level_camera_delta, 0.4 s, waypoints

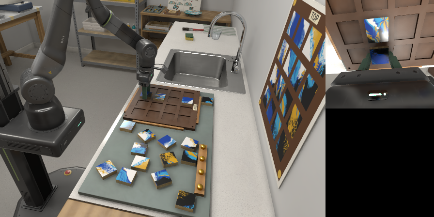R -53 599 965, -1 100 0, -20 0 -98, 51. Base. Camera 642, 3 58 82, 100 -5 0

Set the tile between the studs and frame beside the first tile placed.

R500500500500500500515 B500500500
